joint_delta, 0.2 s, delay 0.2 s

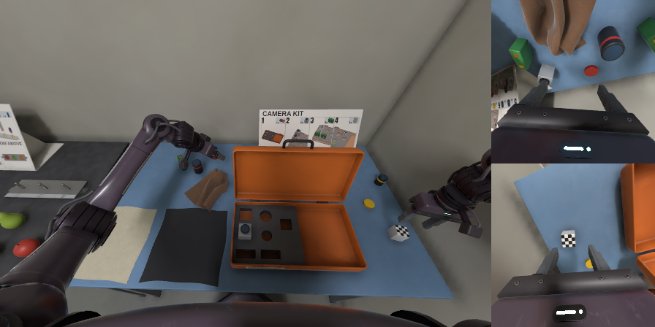R joints 104 93 -112 96 -82 -2 108, 360 -530 123, 0 0 -100, 26 97 0, 58. L joints 47 27 -33 74 -68 -40 65, 663 140 124, 46 -28 -84, 53 85 0, 99. Torso joints 804. Base. Head 0 49. Camera 133 -2 662, 66 0 -75, 0 -100 0

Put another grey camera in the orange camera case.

R500500500501500500500500 L559438459394492541398475 B500500500 E500500
